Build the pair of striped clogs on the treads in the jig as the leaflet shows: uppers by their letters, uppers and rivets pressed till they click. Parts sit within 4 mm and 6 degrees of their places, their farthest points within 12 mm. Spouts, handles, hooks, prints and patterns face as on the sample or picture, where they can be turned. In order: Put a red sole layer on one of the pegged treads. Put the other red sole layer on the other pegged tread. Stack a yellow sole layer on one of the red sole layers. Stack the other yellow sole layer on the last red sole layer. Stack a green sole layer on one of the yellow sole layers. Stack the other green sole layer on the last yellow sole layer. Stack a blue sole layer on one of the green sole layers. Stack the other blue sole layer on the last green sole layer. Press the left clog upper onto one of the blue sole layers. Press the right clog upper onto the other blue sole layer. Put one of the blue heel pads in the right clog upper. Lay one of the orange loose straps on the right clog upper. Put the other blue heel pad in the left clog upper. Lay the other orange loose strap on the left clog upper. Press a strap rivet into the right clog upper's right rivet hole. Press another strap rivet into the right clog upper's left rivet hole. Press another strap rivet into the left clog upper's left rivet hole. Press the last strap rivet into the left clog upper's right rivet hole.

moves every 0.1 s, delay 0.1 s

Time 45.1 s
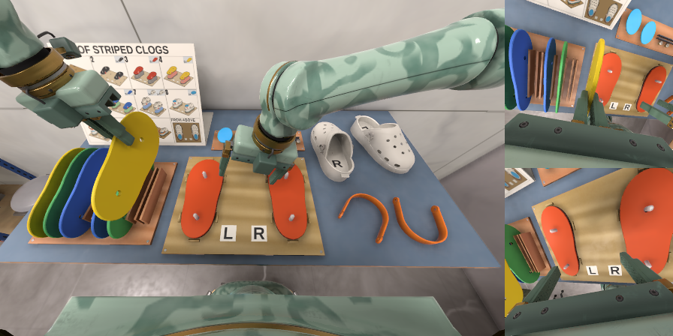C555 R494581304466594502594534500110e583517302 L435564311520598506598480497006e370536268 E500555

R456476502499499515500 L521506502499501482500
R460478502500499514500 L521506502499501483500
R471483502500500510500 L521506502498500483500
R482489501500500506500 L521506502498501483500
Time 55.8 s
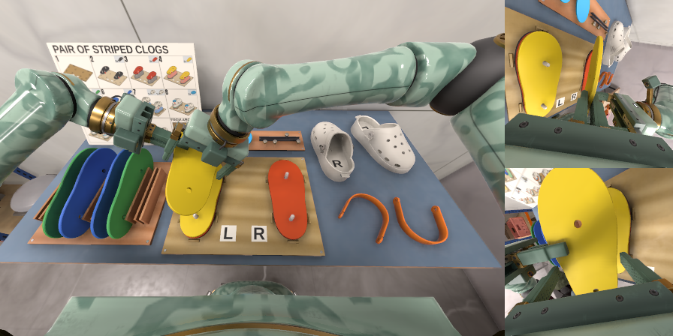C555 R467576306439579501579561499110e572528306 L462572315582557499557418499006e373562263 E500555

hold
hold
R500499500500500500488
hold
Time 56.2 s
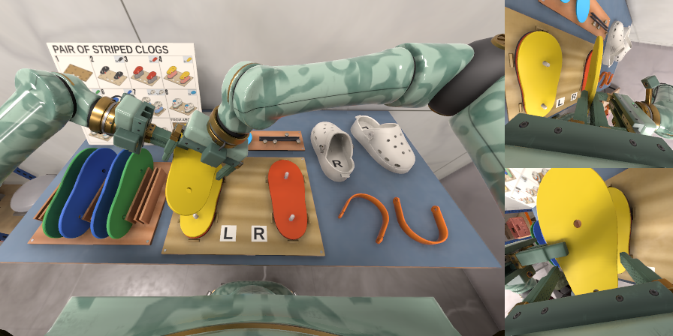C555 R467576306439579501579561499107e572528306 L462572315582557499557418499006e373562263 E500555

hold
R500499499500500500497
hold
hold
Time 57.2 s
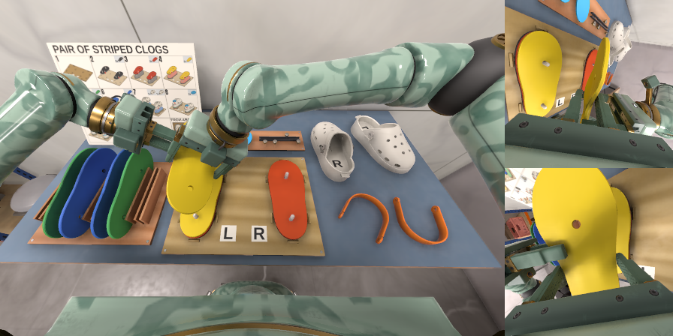C555 R467576306439579501579561499096e572528306 L462571315582557499557418499024e373562263 E500555

L499499500
L493495500
L485490500500500501500
L475487499500500503500
R502500500 L468487498501500507500
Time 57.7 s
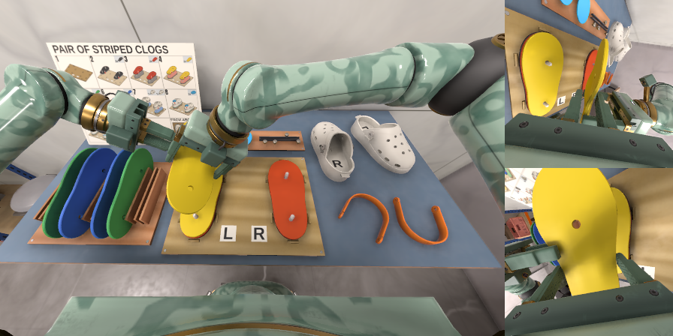C555 R467576306439579501579561499096e572528306 L458569315582558499558418499024e371560262 E500555

R508502499500500498500 L470497497501500512500
R517505498500500495500 L476507496501499516500
R532508498500500491500 L480512496502499517500
R544511497500500487500 L480512496502499518500
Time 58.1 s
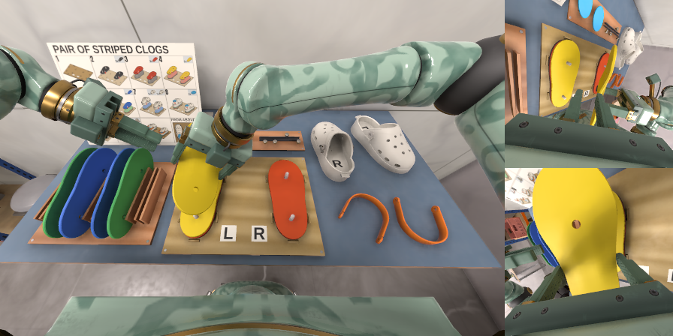C555 R471577306442581501581558499096e574527306 L446568314571571501571429498024e367552258 E500555

R551513496500500485500 L479512496502499519500
R554515496500500484500 L479511496502500518500
R555515496500500483500 L479511496502500518500
R555514496500499483500 L480511496502499518500
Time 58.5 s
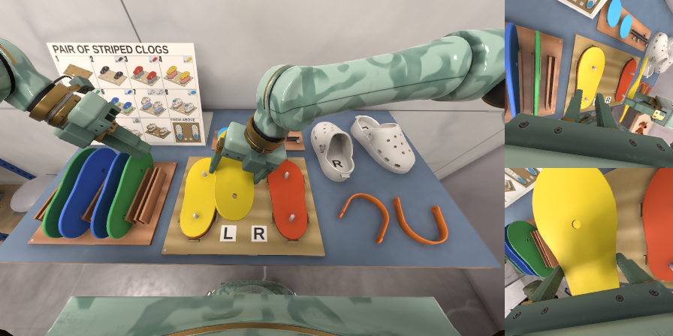C555 R492583304460592501592540499096e585522302 L436574312549587504587451497024e366548257 E500555

R556514496499499483500 L479511496501499518500
R554515496499500483500 L479510496501499518500
R545520497500500484500 L478510497502499518500
R533524497500500486500 L478510497502499518500
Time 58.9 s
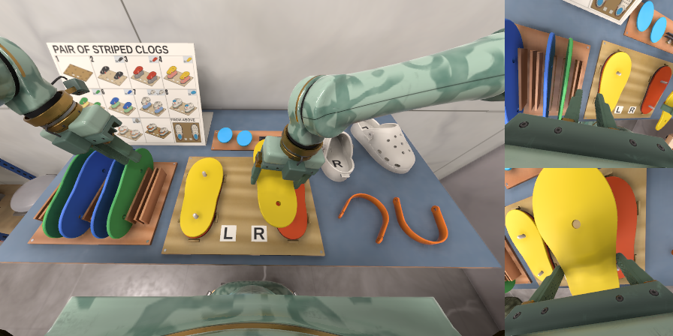C555 R516589302483599500599517499096e594517297 L427579311524597506597477498024e366546258 E500555

R517522498500500490500 L482508497501499515500
R506518499500500494500 L487505498501500511500
R502510500 L493502498501500506500
hold
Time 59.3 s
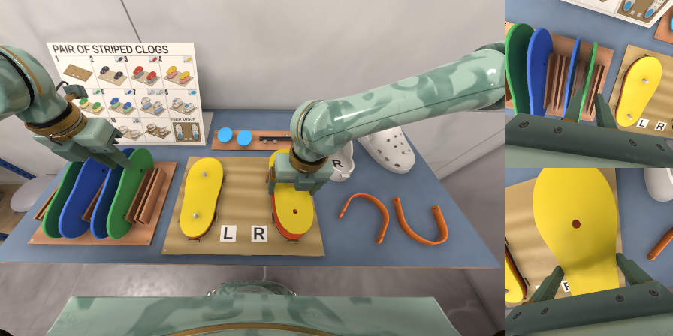C555 R525599302499600500600501499096e593519299 L419582310500600509600500498024e366545258 E500555

hold
hold
R500504501503500500500 L500506500
R500508502505500500500 L500513499
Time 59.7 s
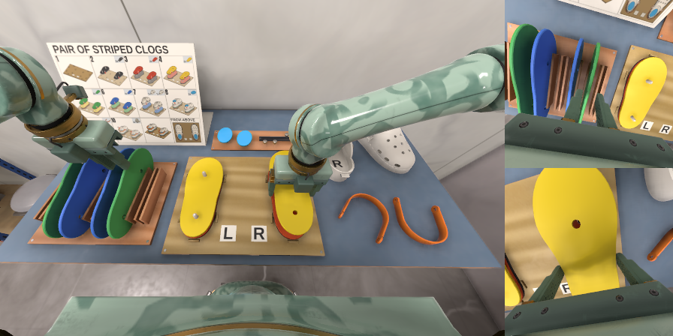C555 R525600302499600500600501499096e593519299 L418582310499600510600501498024e366545258 E500555

R500509501504500500500 L500520499
R500509500503500500500 L500523500
R500510500 L500520500
R500510499 L500514499500500500483
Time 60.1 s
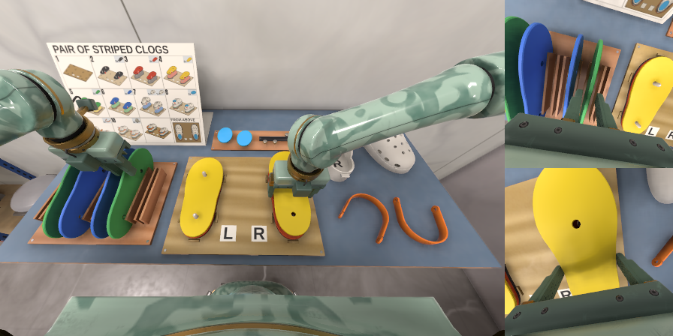C555 R525604303499600506600501499096e592522300 L418592310500600509600501498024e366549256 E500555

R500511499 L500507499
R500510500500500500514
hold
R500501499
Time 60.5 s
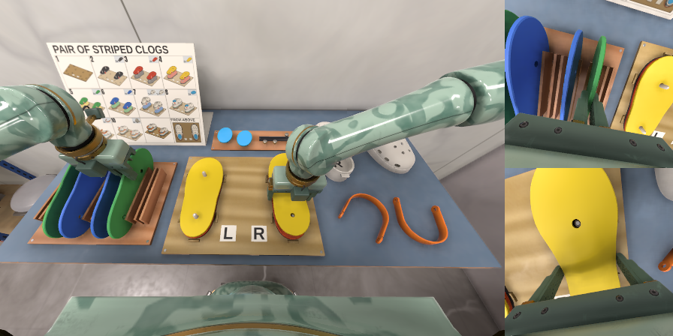C555 R525609303499600506600501499105e591525300 L418594309500600509600501498006e366549256 E500555

hold
hold
hold
R500499500 L500499500
R500493500 L500492500
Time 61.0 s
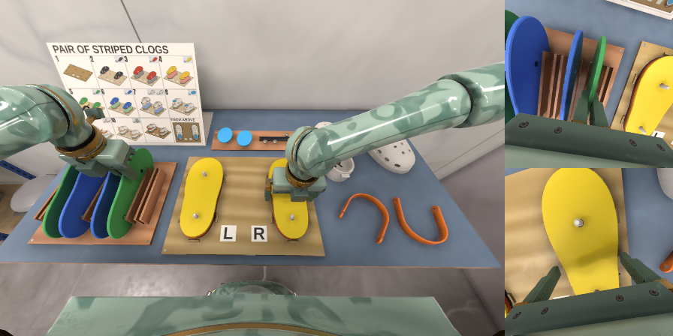C555 R525609302499600506600501499110e591525300 L418594309500600509600501498006e366549256 E500555

R499484500 L500483500
R495473500500500502500 L500469499
R487464500500499504500 L501458499
R474466500499499508500 L501452500
